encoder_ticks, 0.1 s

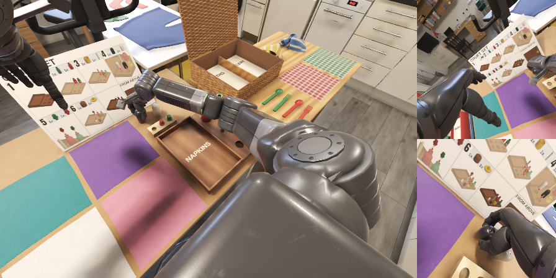R joints 53 32 -48 69 40 -59 21, 639 -255 43, -1 0 -100, 100 10 -1, 30, tips 15 25 124, 24 70 125, 7 70 125, -9 40 59, -21 41 53. L joints 87 1 -57 83 41 -108 61, 533 -53 344, -1 0 -100, -100 0 1, 96, tips 15 12 123, 21 -106 124, 4 -106 125, -13 -107 122, -28 -104 102. Torso joints 288. Base. Head -46 52. Camera 67 -56 610, 40 -45 -80, -72 -70 3
2651,2411,1504,2831,2508,1382,2286,30,15,25,124,24,70,125,7,70,125,-9,40,59,-21,41,53,3038,2061,1396,2994,2518,821,2741,96,15,12,123,21,-106,124,4,-106,125,-13,-107,122,-28,-104,102,288,0,0,2048,1526,2634

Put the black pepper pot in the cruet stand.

2668,2424,1513,2867,2517,1340,2293,15,17,40,120,23,63,123,6,63,123,-10,41,57,-21,41,52,3037,2062,1396,2995,2518,821,2741,96,15,12,123,21,-106,124,4,-106,125,-13,-107,122,-28,-104,102,288,0,0,2048,1526,2634
